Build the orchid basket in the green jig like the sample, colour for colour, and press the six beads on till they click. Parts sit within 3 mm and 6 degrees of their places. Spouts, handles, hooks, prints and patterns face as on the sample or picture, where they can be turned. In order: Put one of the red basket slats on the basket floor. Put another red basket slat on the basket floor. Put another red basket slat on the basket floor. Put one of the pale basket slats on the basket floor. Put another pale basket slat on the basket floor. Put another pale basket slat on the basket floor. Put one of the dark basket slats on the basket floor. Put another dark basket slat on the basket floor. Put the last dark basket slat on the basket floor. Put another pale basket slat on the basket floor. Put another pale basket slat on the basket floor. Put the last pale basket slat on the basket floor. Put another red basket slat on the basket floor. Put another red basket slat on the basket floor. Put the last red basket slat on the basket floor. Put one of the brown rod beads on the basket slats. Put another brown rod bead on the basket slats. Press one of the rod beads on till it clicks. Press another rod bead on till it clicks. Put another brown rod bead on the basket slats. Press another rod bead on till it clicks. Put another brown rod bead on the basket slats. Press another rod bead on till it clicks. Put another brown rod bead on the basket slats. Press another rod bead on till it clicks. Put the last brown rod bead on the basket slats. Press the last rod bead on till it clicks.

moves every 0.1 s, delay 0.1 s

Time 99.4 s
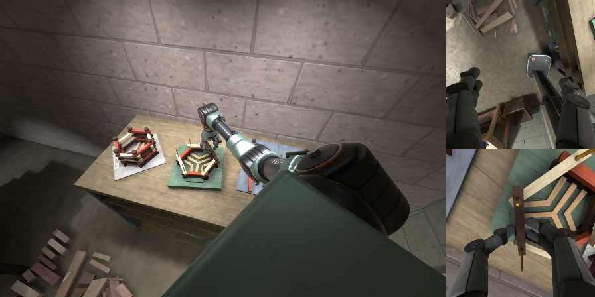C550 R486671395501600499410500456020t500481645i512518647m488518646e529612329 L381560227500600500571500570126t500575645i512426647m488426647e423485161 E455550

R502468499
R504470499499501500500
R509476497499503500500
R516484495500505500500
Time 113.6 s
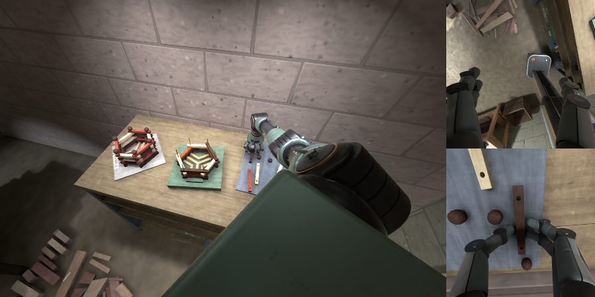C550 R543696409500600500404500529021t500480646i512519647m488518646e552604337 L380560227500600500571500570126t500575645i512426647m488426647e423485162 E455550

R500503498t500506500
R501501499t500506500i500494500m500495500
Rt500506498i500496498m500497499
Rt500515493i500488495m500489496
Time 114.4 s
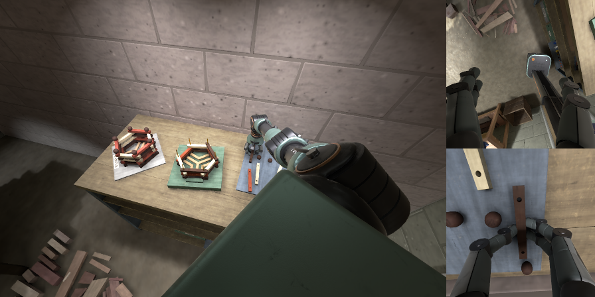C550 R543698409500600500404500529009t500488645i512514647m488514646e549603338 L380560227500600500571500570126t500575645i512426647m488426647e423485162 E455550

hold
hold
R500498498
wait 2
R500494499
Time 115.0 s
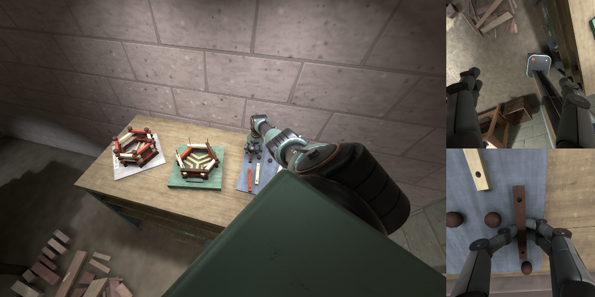C550 R543698409500600500404500529009t500488645i512514647m488514646e549603338 L380560227500600500571500570126t500575645i512426647m488426647e423485162 E455550

R500488499
R501482499
R501478498
R501481498
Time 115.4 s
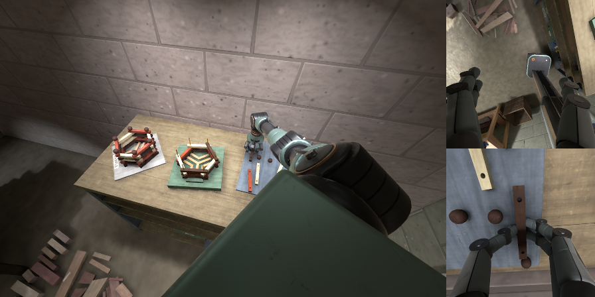C550 R543693409500600500404500529009t500488645i512514647m488514646e554604336 L380560227500600500571500570126t500575645i512426647m488426647e423485161 E455550

R500488498
hold
hold
hold
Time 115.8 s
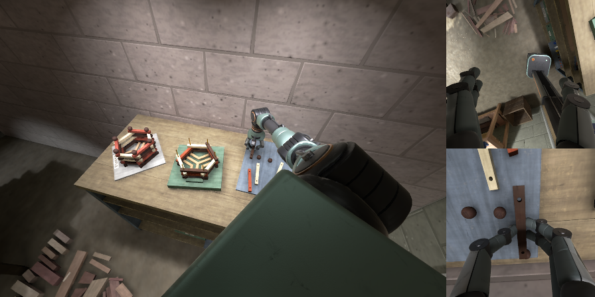C550 R543688409500600500404500529009t500488645i512514647m488514646e558604335 L380560227500600500571500570126t500575645i512426647m488426647e423485162 E455550

hold
B500501499
B505506492
B513515478
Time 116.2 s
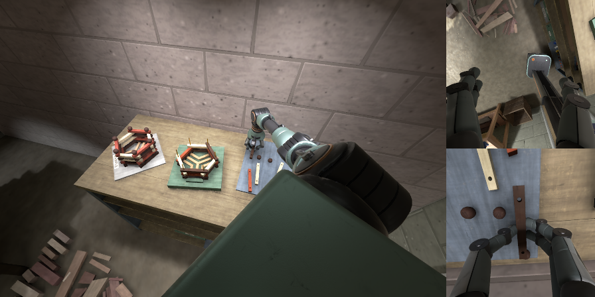C550 R543688408500600500404500529009t500488645i512514647m488514646e558604334 L380560227500600500571500570126t500575645i512426647m488426647e422485162 E455550

R498498499 B522525462
B530534449
B536541440
B539543435
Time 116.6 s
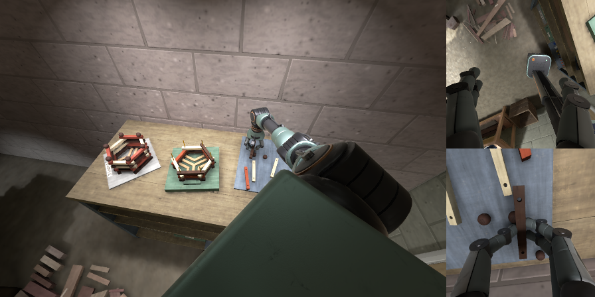C550 R542688408500600500404500529009t500488645i512514647m488514646e556605333 L379560227500600500571500571126t500575645i512426647m488426647e416485163 E455550

B541545431
B540543433
Rt500524488m500478490 B536539440
B529532450
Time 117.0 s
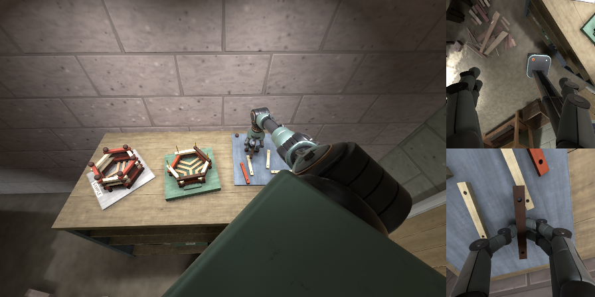C550 R544688409500600500404500529009t500488645i512514647m488514646e559604336 L380561228500600500571500571126t500575645i512426647m488426647e424485163 E455550

B522525462
B513516476
B505506490
hold
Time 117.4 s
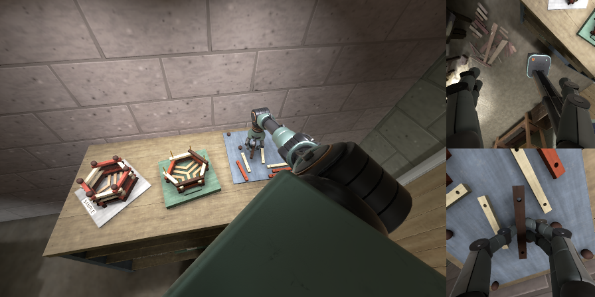C550 R545688408500600500404500529009t500487645i512513647m488514646e561604334 L381561227501600500571500570126t500575645i512426647m488426647e425485161 E455550

hold
hold
hold
hold
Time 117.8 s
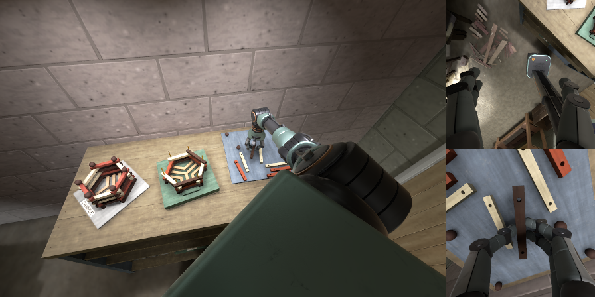C550 R543688409500600500404500529009t500487645i512513647m488514646e557604335 L380560227500600500571500570126t500575645i512426647m488426647e422485161 E455550

hold
hold
hold
hold
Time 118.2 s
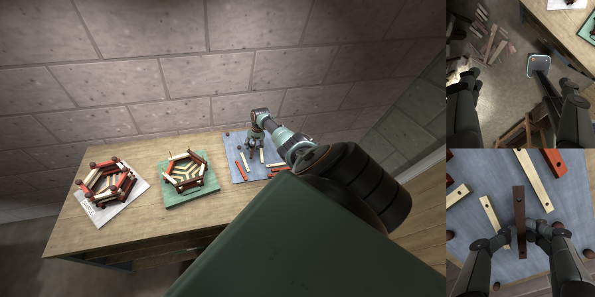C550 R543688408500600500404500529009t500487645i512513647m488514646e559604334 L380560227500600500571500571126t500575645i512426647m488426647e424485162 E455550

R498497498
R491493496
R483488493500499500500
R477482491499499500500
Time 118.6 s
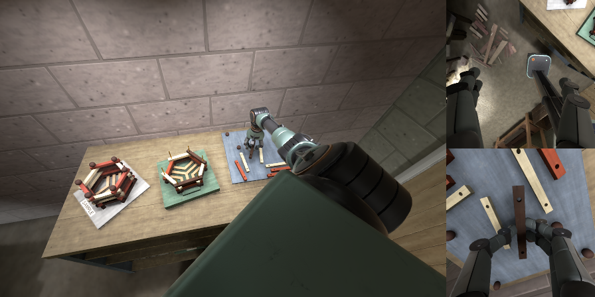C550 R541687408500600500404500529009t500487645i512513647m488514646e558605334 L380560227500600500571500570126t500575645i512426647m488426647e422485162 E455550

R469476488499499500500
R461472485499498500500
R456469483499498501500
R451467482499498501500
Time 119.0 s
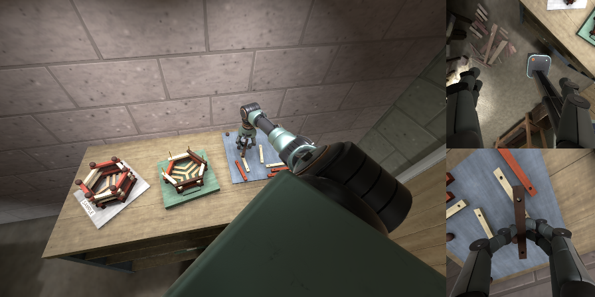C550 R528678403500600499404501527009t500487645i512513647m488514646e559607332 L380560227500600500571500570126t500575645i512426647m488426647e423485162 E455550

R450469482
R448470482499498500500
R447474482
R446478481499498501500
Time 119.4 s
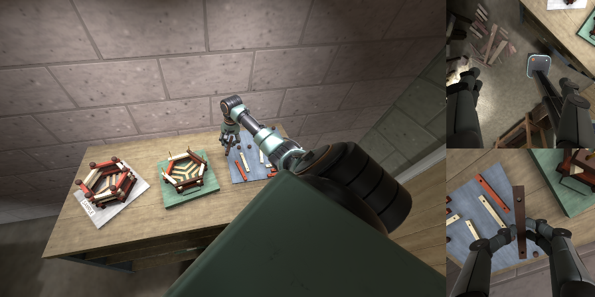C550 R503663395500600498403500524009t500487645i512513647m488514646e545612330 L380560227500600500571500570126t500575645i512426647m488426647e423485162 E455550

R444482480499498501500
R443486479500498500500
R444492480500498500500
R443496480501498500500
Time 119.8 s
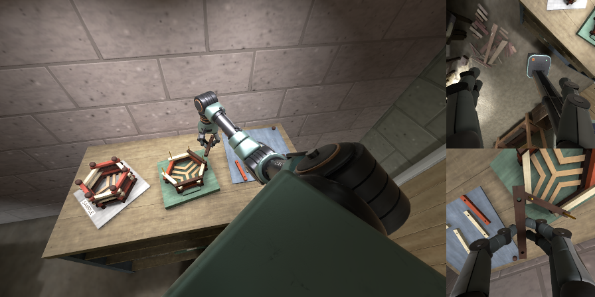C550 R481656387499600497402500521009t500487645i512513647m488514646e530613327 L381560227500600500571500570126t500575645i512426647m488426647e423485162 E455550

R442498480501497500500
R443499480501497500500
R449502482
R457505484502499500500
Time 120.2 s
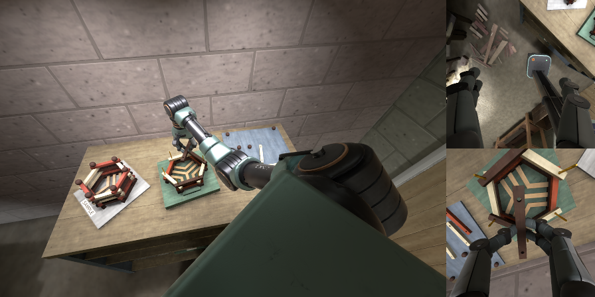C550 R455656379500600498402500517009t500487645i512513647m488514646e508610322 L381560227500600500571500570126t500575645i512426647m488426647e424485162 E455550

R467506487
R476507491501499501500
R485505495
R493503497
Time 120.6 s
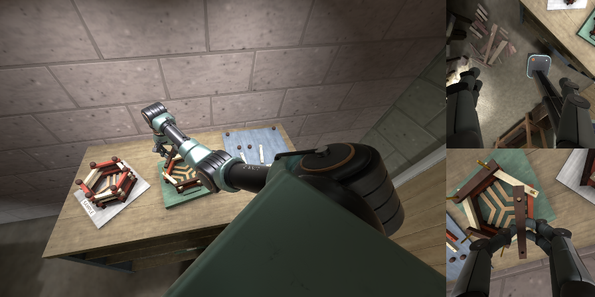C550 R439659373500600500401500516009t500487645i512513647m488514646e496605318 L381560227500600500571500570126t500575645i512426647m488426647e424485162 E455550

R498501498
hold
hold
hold
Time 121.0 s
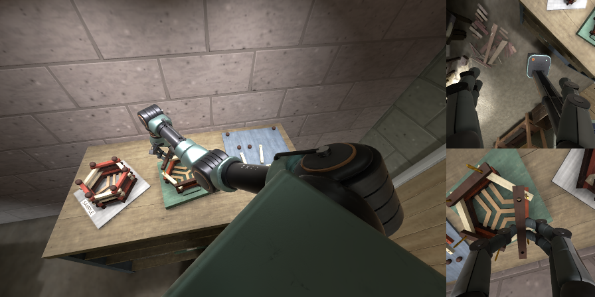C550 R437660373500600500401500516009t500487645i512513647m488514646e495604318 L381560227500600500571500570126t500575645i512426647m488426647e424485161 E455550

hold
R502499500
R503499501
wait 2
R501499499
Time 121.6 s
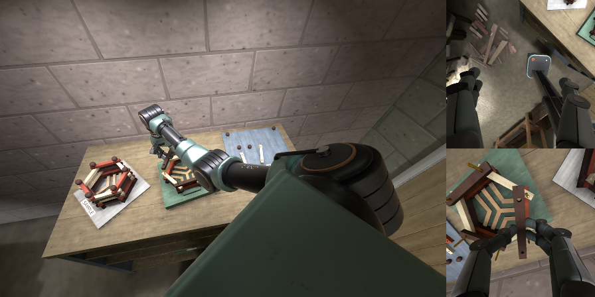C550 R437660373500600500401500516009t500487645i512513647m488514646e495604318 L381560227500600500571500570126t500575645i512426647m488426647e424485161 E455550

hold
R499499499
R496499500
R494500500
R494500500
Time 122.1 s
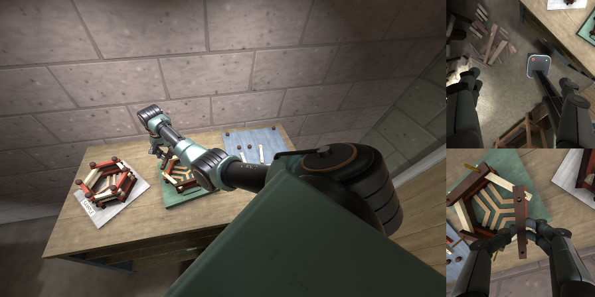C550 R435660373500600500401500516009t500487645i512513647m488514646e493603318 L381560227500600500571500570126t500575645i512426647m488426647e424485161 E455550

R496501500
R498502501
R500503500
R501503499
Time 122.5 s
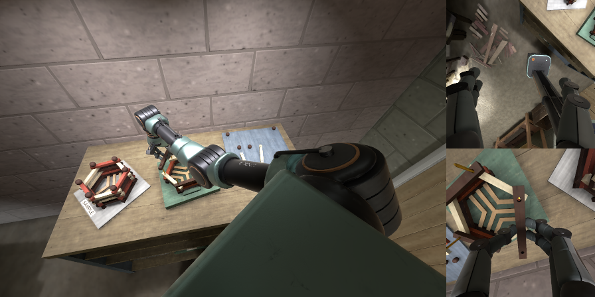C550 R433661373500600500401500516009t500487645i512513647m488514646e492601319 L381560227500600500571500570126t500575645i512426647m488426647e424485161 E455550

R501503499
R502503500
R502502500
hold
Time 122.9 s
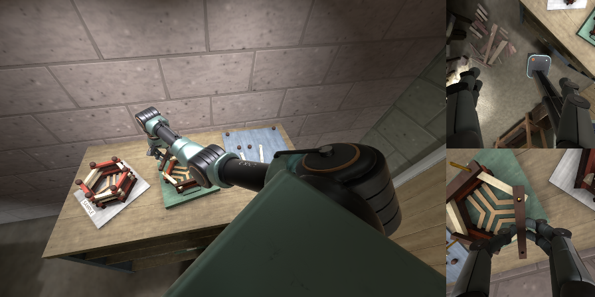C550 R433663373500600500401500516009t500487645i512513647m488514646e492601319 L381560227500600500571500570126t500575645i512426647m488426647e424485161 E455550

hold
R502503499
R502509499
R502517499
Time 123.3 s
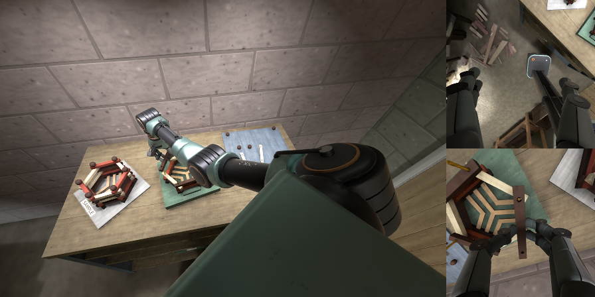C550 R433665373500600500401500516009t500487645i512513647m488514646e492600319 L381560227500600500571500570126t500575645i512426647m488426647e424485161 E455550

R501522499
R501521500
R501516500t500518492i500483493m500483493
R502510499t500506498i500494498m500494498
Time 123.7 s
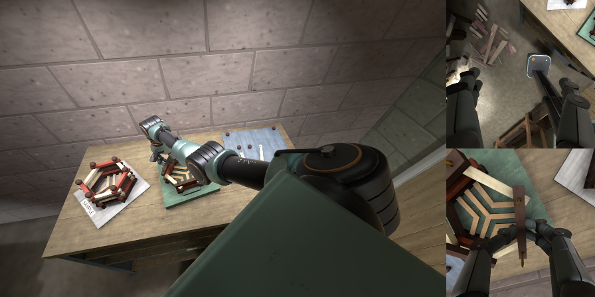C550 R433674373500600500401500516009t500487645i512513647m488514646e491598321 L381560227500600500571500570126t500575645i512426647m488426647e424485161 E455550

R502505499t500499500i500501500m500501500
Rt500498500i500502500m500502500
Rt500498499i500503500m500503500
R502499499t500497500i500504500m500504500
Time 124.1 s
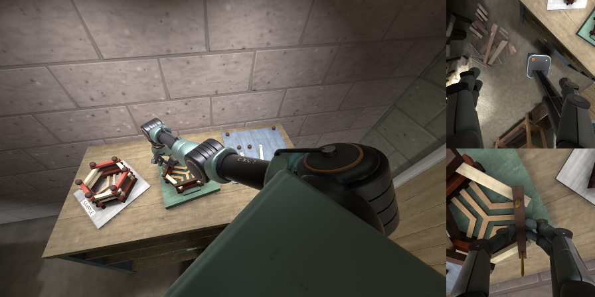C550 R433676373500600500401500516015t500484646i512516647m488516647e490597321 L381560227500600500571500570126t500575645i512426647m488426647e424485161 E455550

Rt500497500
Rm500501500
R502498499
R502494499t500499500
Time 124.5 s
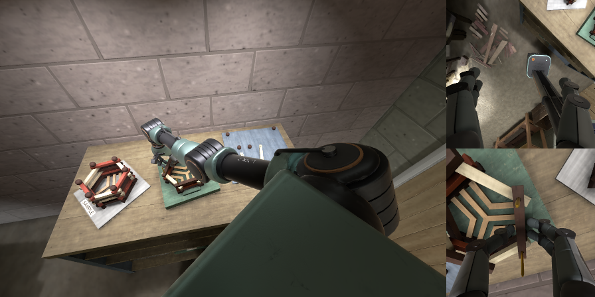C550 R433676373500600500401500516020t500481646i512519647m488518647e490597321 L381560227500600500571500570126t500575645i512426647m488426647e424485161 E455550

R502488499
R502478499
R502470499
R503469499
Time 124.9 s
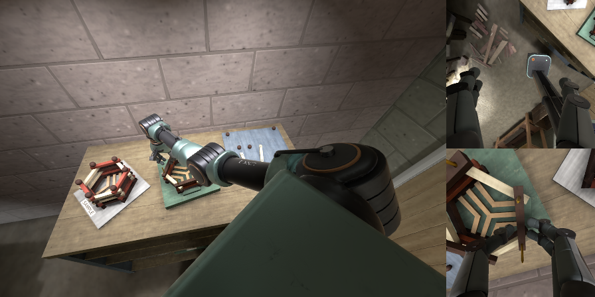C550 R433669373500600500401500516021t500481646i512519647m488518647e491599320 L381560227500600500571500570126t500575645i512426647m488426647e424485161 E455550

R505472500
R513478502
R522484506
R534490509500499500500 L502499500
